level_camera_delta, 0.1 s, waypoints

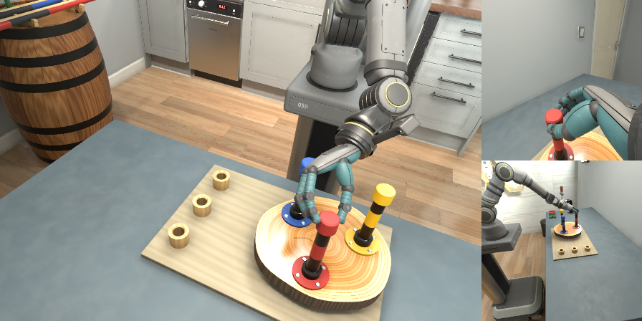R 149 375 327, 2 64 -77, -100 -2 -4, 24, tips 13 20 104, 21 58 105, 5 56 105. Base. Camera 577, 4 64 76, 100 -6 0

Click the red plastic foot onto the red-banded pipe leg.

R500505500500500500504t500498500i500503500m500502500
